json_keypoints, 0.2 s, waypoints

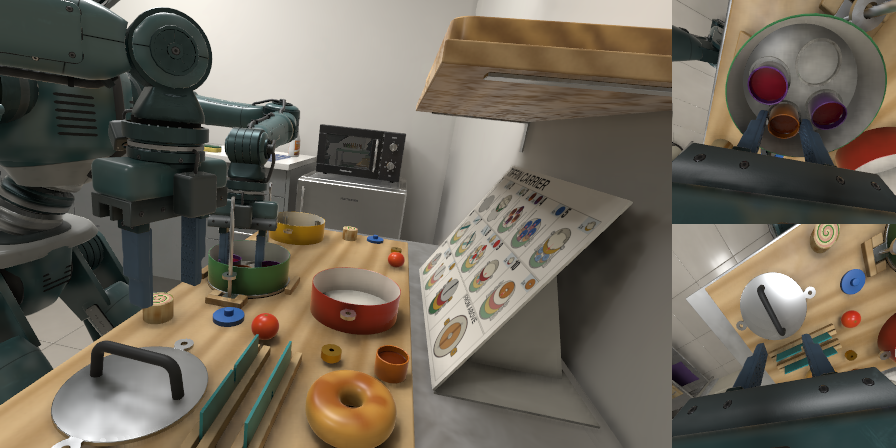R 443 -293 960, -1 1 -100, 25 97 1, 50. L 408 -34 868, 5 -15 -99, 97 26 1, 45. Base. Camera 650 -600 1127, -14 96 -26, 98 18 11
{"right": {"points": [444.6, -294.2, 1079.6, 434.8, -327.0, 959.4, 452.2, -259.6, 959.8]}, "left": {"points": [402.5, -15.8, 986.8, 440.0, -25.5, 868.6, 376.8, -42.6, 868.1]}, "base": [0.0, 0.0, 0.000]}

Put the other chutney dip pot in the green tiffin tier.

{"right": {"points": [477.9, -284.0, 1071.8, 455.9, -308.1, 951.3, 491.7, -248.6, 952.8]}, "left": {"points": [404.7, -8.5, 1058.4, 441.4, -19.1, 940.0, 378.3, -36.3, 940.1]}, "base": [-0.1, -0.1, 0.000]}
